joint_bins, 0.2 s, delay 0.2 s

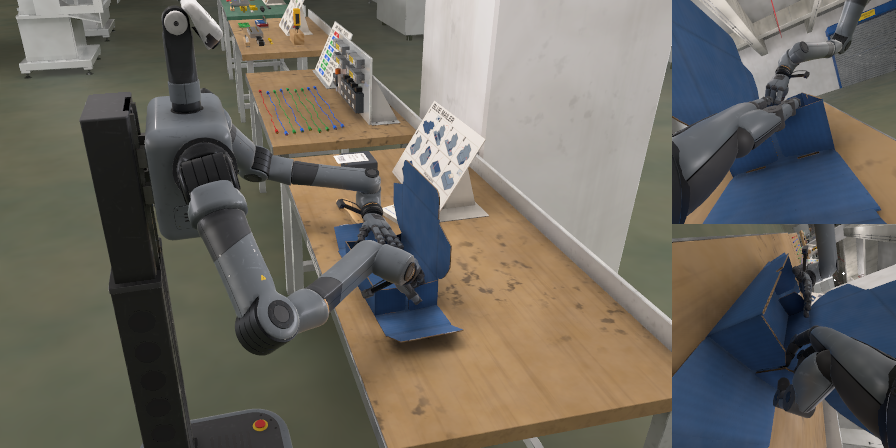R joints 10 50 -36 115 54 -39 -48, 533 -143 47, 49 2 -87, 16 98 11, 6, tips 17 30 108, 25 62 109, 6 43 75, -13 40 66. L joints 25 34 -27 72 114 -78 -71, 495 106 20, -28 -56 -78, -20 83 -52, 49, tips 72 -86 87, 34 -146 92, 6 -157 97, -22 -147 94. Torso joints 694. Base. Camera 45 -1319 907, 21 86 -46, 97 -24 -1

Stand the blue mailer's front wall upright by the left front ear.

128 128 128 128 128 128 128 136 128 107 134 130 148 132 128 128 128 128 128 128 128 128 128 128 128 128 128 144 127 127 128 128 128 128 128 128 128 128 128 128 128 128 128 128
